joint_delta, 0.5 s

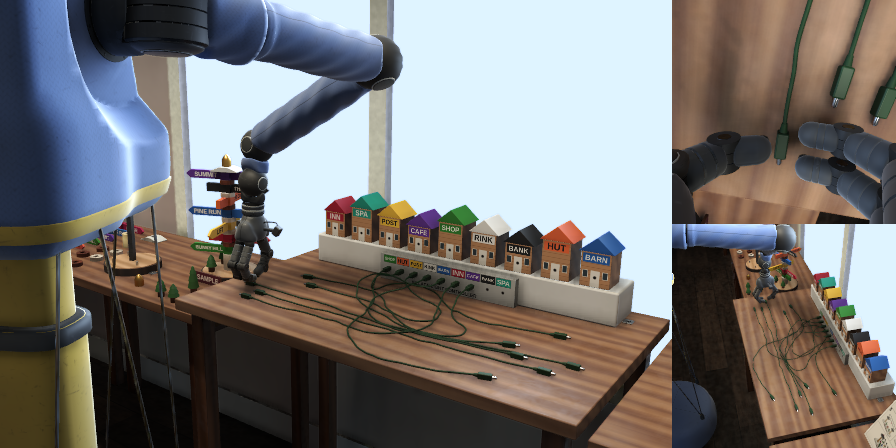R joints 82 28 -117 97 -58 -11 -10, 703 -110 24, 1 4 -100, -98 22 0, 20, tips 0 -22 159, 15 21 160, -15 21 160. Torso joints 886. Base. Camera -1039 -843 649, 93 27 -25, 28 -96 0

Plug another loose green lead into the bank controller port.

R490495492485514498511499t500500500i500500501m500501500 B500500500
